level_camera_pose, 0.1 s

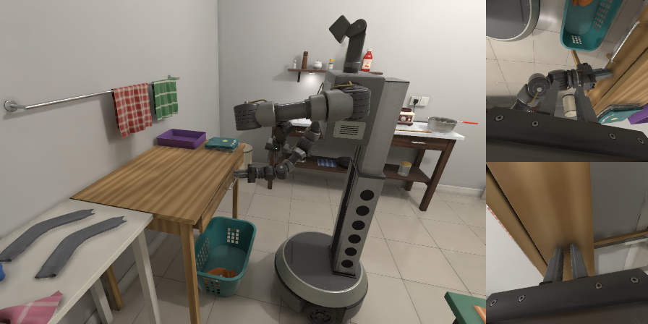R -28 680 1293, -100 1 -4, 1 100 -1, 14. L 169 514 1151, -14 90 41, -95 -24 22, 28. Base. Camera 714, 1 42 91, 100 -2 0
R493670573400501496501600499014 L542629538486590541405476522028 B500500500

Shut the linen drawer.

R486670574400501497501600499014 L542629538487590541405476522028
